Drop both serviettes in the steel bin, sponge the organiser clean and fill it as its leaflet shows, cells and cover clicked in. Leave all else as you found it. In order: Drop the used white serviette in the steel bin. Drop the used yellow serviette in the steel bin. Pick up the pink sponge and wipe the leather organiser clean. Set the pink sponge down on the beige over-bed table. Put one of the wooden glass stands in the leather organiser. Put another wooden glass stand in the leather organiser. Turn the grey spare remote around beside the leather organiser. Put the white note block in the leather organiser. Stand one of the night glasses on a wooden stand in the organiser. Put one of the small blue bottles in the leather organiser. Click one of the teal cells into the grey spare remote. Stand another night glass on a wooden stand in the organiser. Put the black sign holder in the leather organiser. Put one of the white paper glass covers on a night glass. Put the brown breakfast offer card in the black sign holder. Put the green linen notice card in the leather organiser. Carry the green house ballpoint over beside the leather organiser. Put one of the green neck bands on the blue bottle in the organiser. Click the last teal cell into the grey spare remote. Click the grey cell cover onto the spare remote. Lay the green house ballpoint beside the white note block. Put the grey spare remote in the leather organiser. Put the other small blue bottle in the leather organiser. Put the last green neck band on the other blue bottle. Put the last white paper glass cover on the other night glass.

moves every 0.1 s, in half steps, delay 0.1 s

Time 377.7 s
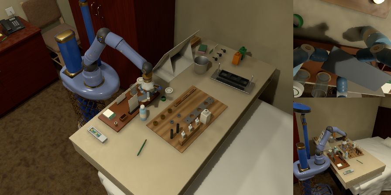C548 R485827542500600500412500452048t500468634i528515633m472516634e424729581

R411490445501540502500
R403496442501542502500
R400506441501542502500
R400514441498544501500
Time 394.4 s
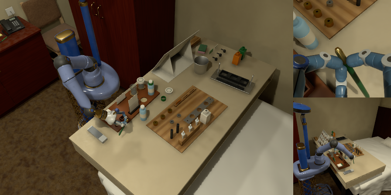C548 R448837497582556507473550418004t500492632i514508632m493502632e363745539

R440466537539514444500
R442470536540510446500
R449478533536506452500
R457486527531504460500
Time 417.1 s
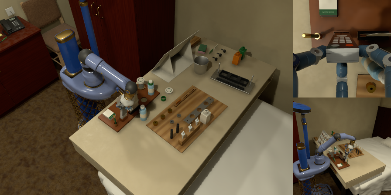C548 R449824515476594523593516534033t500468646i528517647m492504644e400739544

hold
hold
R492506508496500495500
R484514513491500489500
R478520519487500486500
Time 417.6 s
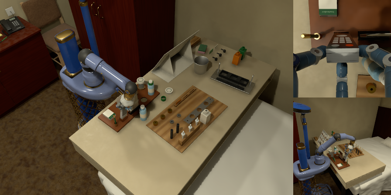C548 R449825516477595522593515534033t500468646i528517647m492504644e399738545

R476522519487500486500
R484516513491500489500
R494510507
R498506501
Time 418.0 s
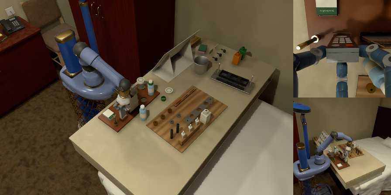C548 R444829519486598513594509533033t500468646i528517647m492504644e392731551

hold
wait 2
Rt500503499i496496498
Rt500501500i499499500
Rt500499500i501500500
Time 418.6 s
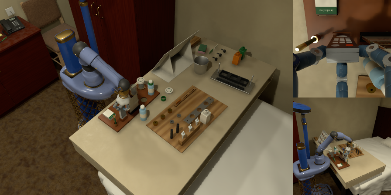C548 R444830519487598513594508533033t500468646i528517647m492504644e392731551

Rt500499500i501500500m499501500
Rt500498500i502501500m498501500
Rt500497500i502501500m497502500
Rt500494500i505503500m492504501
Rt500490500i508504500m482510502
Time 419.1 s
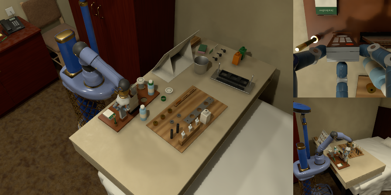C548 R444830519487598513594508533038t500466647i531518647m491505644e392731551

Rt500493500i506503500m478513502
Rt500498500i502501500m482511502
Rt500502500i498499500m489507501
hold
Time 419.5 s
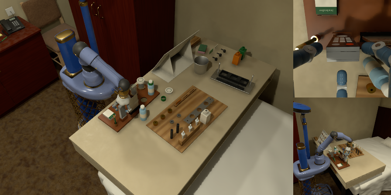C548 R444830519487598513594508533063t500457647i537521647m471517646e392731551

hold
hold
R500496500
R500490500
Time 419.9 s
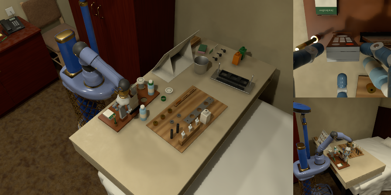C548 R444830519487598513594508533064t500459647i535520647m466520647e392731551

R500480500
R503472501499500498500
R511466504497506499500
R523462507497512499500t500503500i497498500m502499500
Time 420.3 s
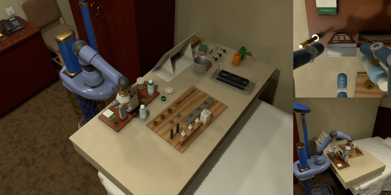C548 R445825519487598512594508533064t500459647i535520647m466520647e392730553

R542464512494522496500t500505500i495497500m504497500
R561468515489530496500t500505500
R579478522487540495500t500505500i495497500m504497500e530500509
R591488524487546490500t500505500i495497500m505498500
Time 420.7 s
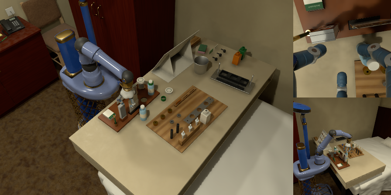C548 R455818522491599508599507515055t500464647i530518647m469517647e395728557

R586494522489542490500t500502499i497499499m502499499
R572500519490536491500t500505499i493496498m506497498
R551502513492526492500t500501500i498499499m501499500
R532502508496516495500t500504499i495497498m505497499
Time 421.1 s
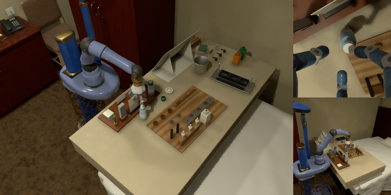C548 R473817526499600501599501485044t500469646i525515646m474515645e403729558

R515502504t500500501i502501501m499501501
R505500502499502498500
hold
R497500499
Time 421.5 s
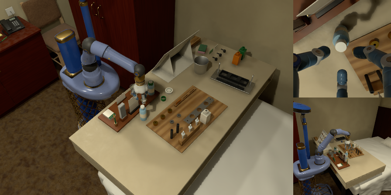C548 R476817527500600500598500480043t500470647i525515646m474515646e405730558

hold
R499510498
R500524496
R499544492
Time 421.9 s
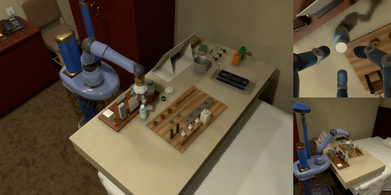C548 R476819527501600500598499480044t500470647i526515647m474515646e405730558

R499558492498500501500
R500560496
R501552497500500500500
R500536500
